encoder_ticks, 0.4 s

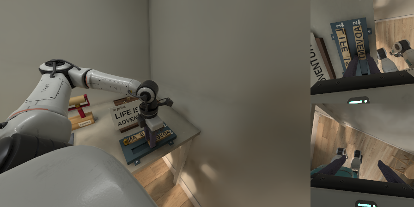R joints 135 51 -94 128 -48 97 -101, 273 -182 226, 0 0 -100, 0 -100 0, 128. L joints 121 73 -123 132 -85 82 -138, 331 297 36, 0 0 -100, -24 -97 0, 36. Torso joints 244. Base. Head 45 34. Camera 132 63 452, 58 59 -56, 71 -70 0
3586,2628,977,3505,1498,3149,894,128,3428,2875,649,3546,1079,2981,482,36,244,0,0,2048,2564,2432

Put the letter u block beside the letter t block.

3586,2628,977,3505,1498,3149,894,128,3453,2877,675,3544,1116,3016,477,36,244,0,0,2048,2562,2432
